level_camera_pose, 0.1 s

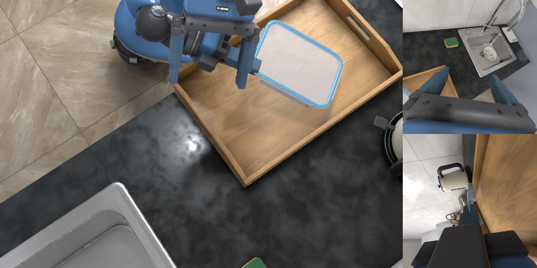R 97 791 383, 91 29 -29, -28 96 8, 3. L 1 576 263, -15 71 -69, -98 -21 0, 94. Camera 919, -2 96 28, 100 2 0
R524698346591529471472596508003 L500644316485571431402479500094

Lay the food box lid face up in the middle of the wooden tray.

R524704346591529471473596508000
